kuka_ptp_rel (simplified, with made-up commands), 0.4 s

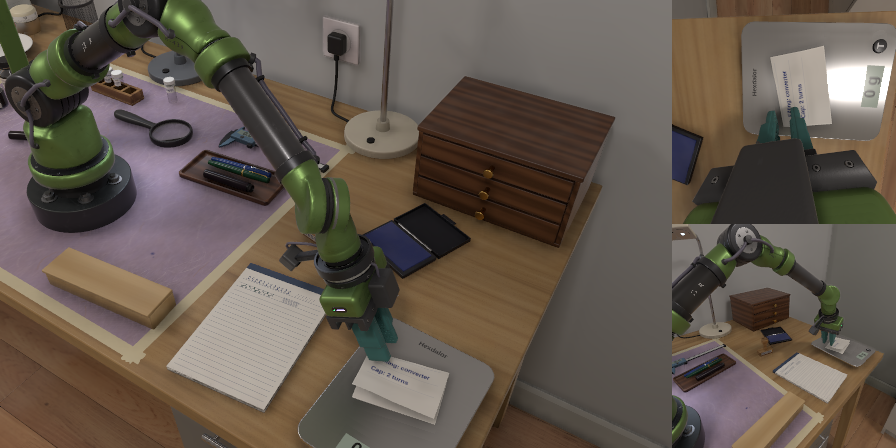R joints 52 50 -21 75 21 47 -49, 272 -536 50, 23 -28 -93, -76 -65 0, 20. Camera -4 -932 683, 35 66 -67, 88 -47 0

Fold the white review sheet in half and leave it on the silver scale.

PTP_REL {A1 0.47, A2 1.47, A3 0.82, A4 0.34, A5 1.29, A6 -2.21, A7 -0.08}
GRIP(0.1)
